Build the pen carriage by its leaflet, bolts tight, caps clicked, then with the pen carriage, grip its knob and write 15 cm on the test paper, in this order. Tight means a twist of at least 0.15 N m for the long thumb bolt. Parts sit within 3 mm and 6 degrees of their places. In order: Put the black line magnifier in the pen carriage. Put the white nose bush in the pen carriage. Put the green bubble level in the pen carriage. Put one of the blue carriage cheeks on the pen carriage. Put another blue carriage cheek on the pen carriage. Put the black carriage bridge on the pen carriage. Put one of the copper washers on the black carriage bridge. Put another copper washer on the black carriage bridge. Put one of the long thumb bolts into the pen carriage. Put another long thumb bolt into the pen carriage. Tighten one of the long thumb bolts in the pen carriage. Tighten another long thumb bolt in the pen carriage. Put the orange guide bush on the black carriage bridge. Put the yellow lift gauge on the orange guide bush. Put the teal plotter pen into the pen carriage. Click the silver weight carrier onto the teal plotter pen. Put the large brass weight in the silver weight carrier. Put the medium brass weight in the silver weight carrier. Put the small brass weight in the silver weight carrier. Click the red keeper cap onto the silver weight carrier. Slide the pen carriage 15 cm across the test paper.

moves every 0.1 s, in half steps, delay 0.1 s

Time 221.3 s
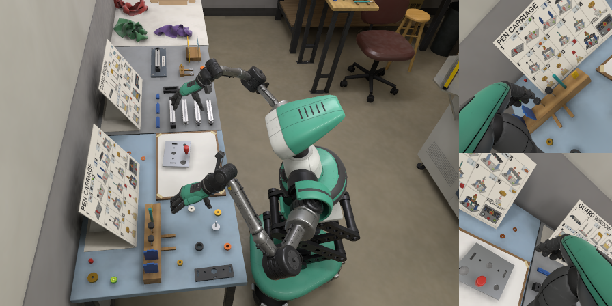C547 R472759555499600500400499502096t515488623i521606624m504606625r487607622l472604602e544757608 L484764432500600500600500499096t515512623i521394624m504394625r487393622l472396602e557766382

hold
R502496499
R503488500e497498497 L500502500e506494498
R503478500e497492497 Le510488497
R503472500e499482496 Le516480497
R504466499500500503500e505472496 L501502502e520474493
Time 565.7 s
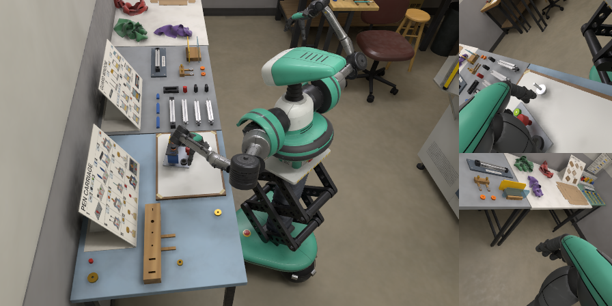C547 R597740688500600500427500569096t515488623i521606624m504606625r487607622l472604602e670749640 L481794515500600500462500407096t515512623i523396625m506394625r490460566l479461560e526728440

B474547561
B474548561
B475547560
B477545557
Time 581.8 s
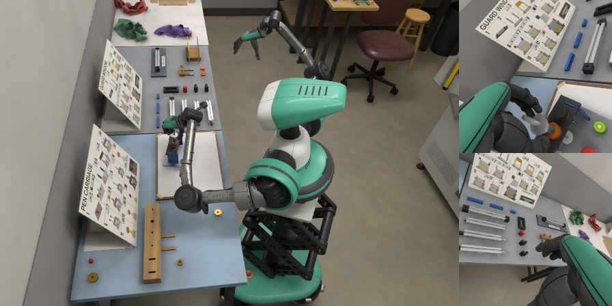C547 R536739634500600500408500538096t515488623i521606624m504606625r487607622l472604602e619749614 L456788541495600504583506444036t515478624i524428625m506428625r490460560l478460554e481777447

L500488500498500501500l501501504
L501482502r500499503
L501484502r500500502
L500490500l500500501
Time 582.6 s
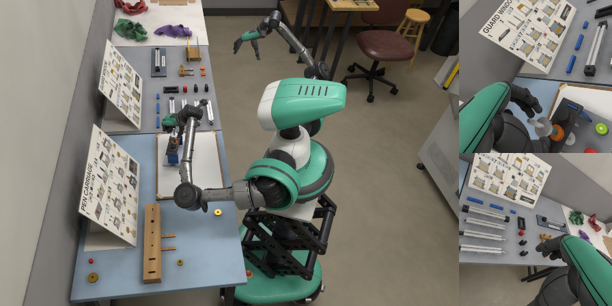C547 R536739634500600500408500538096t515488623i521606624m504606625r487607622l472604602e619749614 L456784541495600503583506444036t515479624i523428625m506427625r490460566l478461559e480775448

Lt500489500i500512500m500512500
Lt500490500i500505500m500511500
Lt500497500i500505500m500505500
Lt500497500m500502500
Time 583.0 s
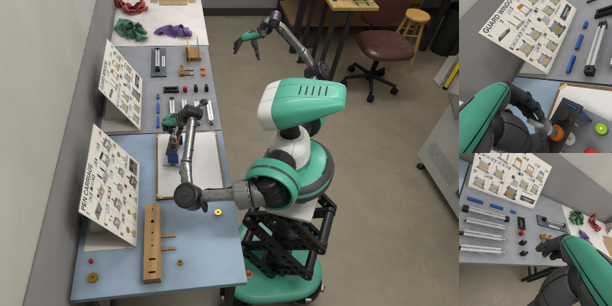C547 R536739634500600500408500538096t515488623i521606624m504606625r487607622l472604602e619749614 L457784541495600503583506444015t515468624i524437626m506439625r490460566l478461559e480775448

Lt500499499i500503499m500501499
Li500502499m500502499r500500498l500499498
Lt499500500i500501500m500501500r499500500l501500500
Lt500499500i500501500r500500499l501500499
Lr500500499
Lr500499498l500499498
Lt500499500
hold
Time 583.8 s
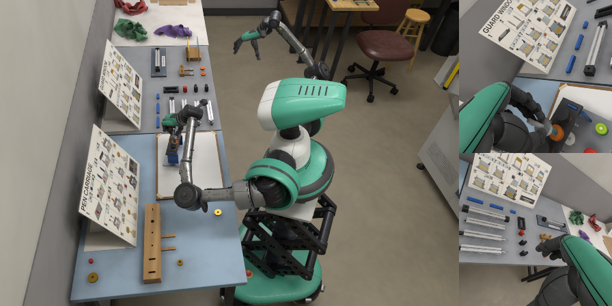C547 R536739634500600500408500538096t515488623i521606624m504606625r487607622l472604602e619749614 L457784541495600503583506444010t515466624i524442625m506441625r490459563l479460557e480775448

L500502500r500500499
L500508500t500501501i500499501r500501503l500501503
L500514500r500500502l500500502
L500516500m500499500r500500502l500500502
L499520498r500500501
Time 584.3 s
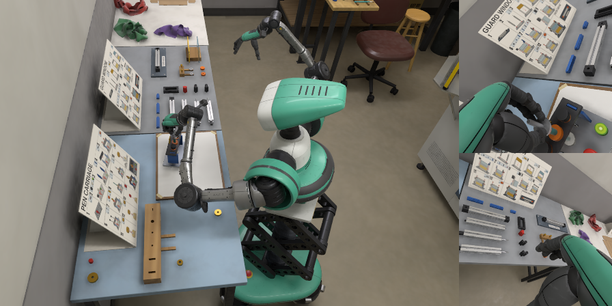C547 R536739634500600500408500538096t515488623i521606624m504606625r487607622l472604602e619749614 L457785541495600504583507444009t515465624i523442625m506441625r490460565l478461559e480775448

Li500498500
L497518500m500499501l501501500
L497520500
Li501498500
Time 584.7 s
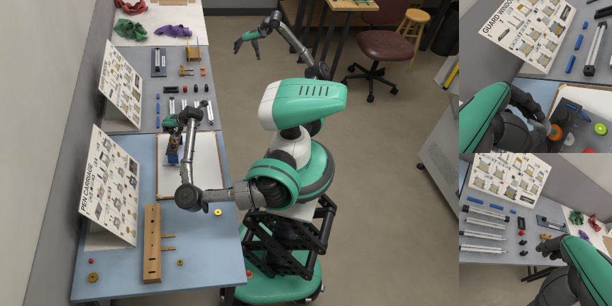C547 R536739634500600500408500538096t515488623i521606624m504606625r487607622l472604602e619749614 L457785541494600504583507444009t515465624i523441625m506440625r490460566l479461559e481776448

L499522498t500502501
Lt499503501
L499516498
L497518500i500499501
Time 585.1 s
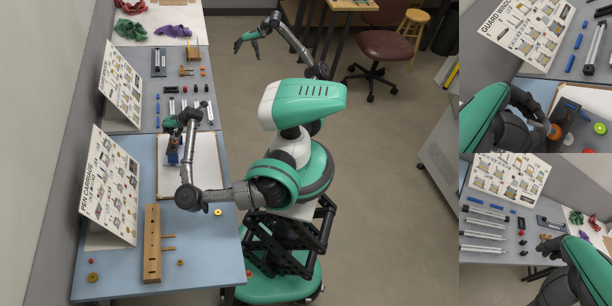C547 R536739634500600500408500538096t515488623i521606624m504606625r487607622l472604602e619749614 L457786541495600504583507444009t515465624i524441625m506441625r490460566l479461559e481776448

L497520500
Lt499504500
Li500498501m501499501
hold
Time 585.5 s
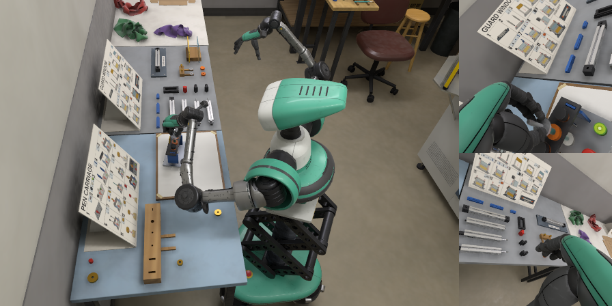C547 R536739634500600500408500538096t515488623i521606624m504606625r487607622l472604602e619749614 L457786541494600504583507444009t515465624i524441625m506441625r490460566l479461559e481776448

Lt500504501
Lm500498502
Lt500501500i500501500m499500500r500500499
L499518498t501500500r500500498l500499498
L499506498
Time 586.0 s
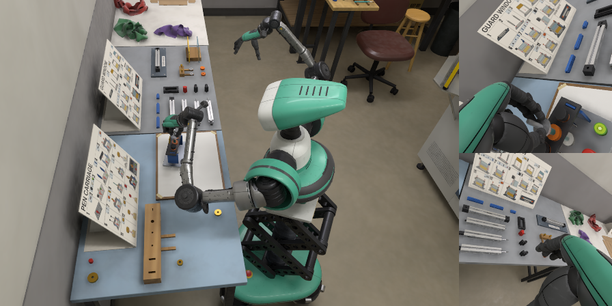C547 R536739634500600500408500538096t515488623i521606624m504606625r487607622l472604602e619749614 L457786541494600504583507444009t515466623i523441625m506441625r490460566l479461559e481776448

L497494500r500500498
L497492500t500502500i500498500m500498500r500500499
Lt500507501i500493500m501493500r500500501l500501501
L502496499t500509501i500490500m501490500r500500502l500500502
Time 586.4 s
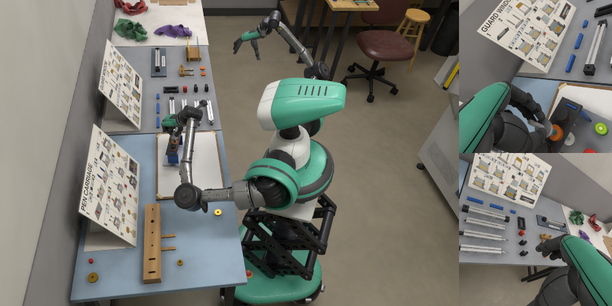C547 R536739634500600500408500538096t515488623i521606624m504606625r487607622l472604602e619749614 L456786541495600503583506444011t515467624i524441625m506440625r490460564l479460558e480776448

Lt500508500i500492500
Lt500505500l500500501
Lt500502500i500498500
hold
L500498500
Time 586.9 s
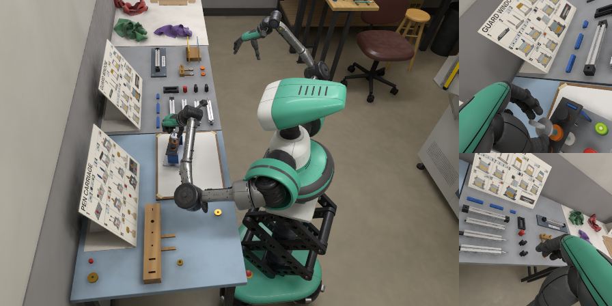C547 R536739634500600500408500538096t515488623i521606624m504606625r487607622l472604602e619749614 L456785541495600503583506444030t515476624i524431625m507431625r490460566l478461559e480776448

L500484500
L500468500
L500452500500498500500
L500442497
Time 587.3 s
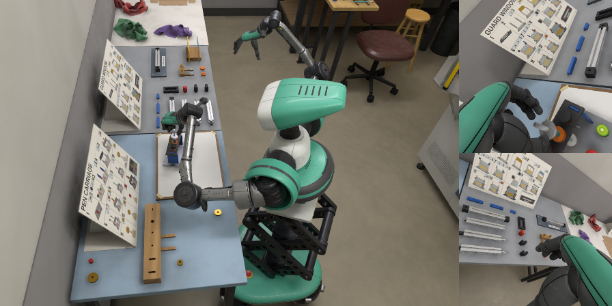C547 R536739634500600500408500538096t515488623i521606624m504606625r487607622l472604602e619749614 L456780541495600503583506445030t515476624i524431625m507431625r490460566l478461559e480773450

L502430480500496500500
L506430458500494500500t500501500i500499500m500498500
L510454426499490498500
L512482400499488498500t500502500i500498500e495494423
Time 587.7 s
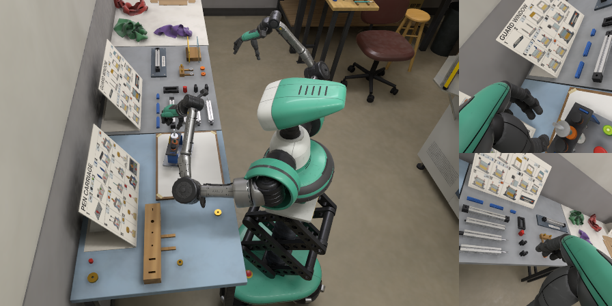C547 R536739634500600500408500538096t515488623i521606624m504606625r487607622l472604602e619749614 L458767534495600503585506448032t515476624i524430625m507429625r490460566l478461559e478768448

L512504387499488498500e500490392
L514508383499490498500t500502500i500498500m499498500e507484381
L515512385497492497500e518494385
L516512386497492497500t500502500i500498500m500498500
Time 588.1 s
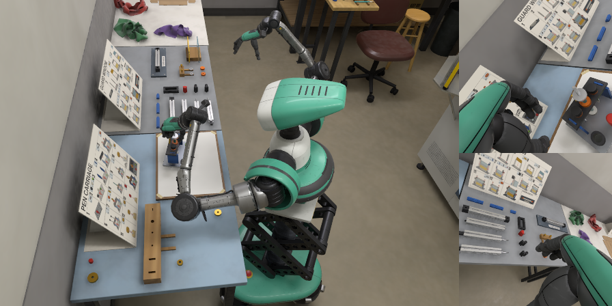C547 R536739634500600500408500538096t515488623i521606624m504606625r487607622l472604602e619749614 L461769511495600503589506455035t515478624i524428625m506428625r490460566l478461559e480767426

L514510386497492497500
L512512385499492498500t500502500i500498500m500498500
L510514384499490498500t500502500
L505516383497490497500t500503500i500498500m500498500
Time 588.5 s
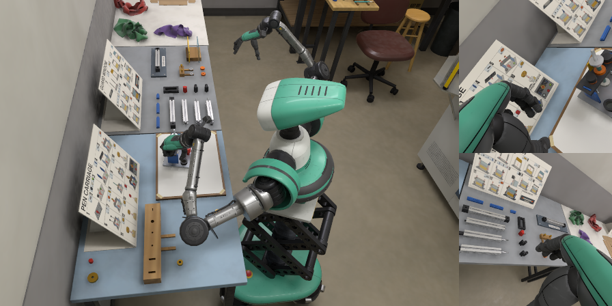C547 R536739634500600500408500538096t515488623i521606624m504606625r487607622l472604602e619749614 L463771488495600502592505460039t515480624i524426625m506426625r490460566l478461559e490767403

L498516383499490496500t500502500
L490518386499490496500t500502500i500498500m500498500
L483518394499492498500
L480518402497492500500e644358428
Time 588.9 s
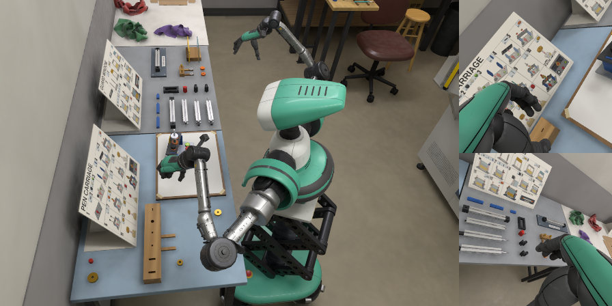C547 R536739634500600500408500538096t515488623i521606624m504606625r487607622l472604602e619749614 L462774468497600502594503466043t515482624i524424625m506424625r490460566l478461559e507758384

L473520403499490498500t500501500e626380464
L460522397502488499500i500499500m500499500e604422483
L449526396500490500500
L443526402500490500500t500501500
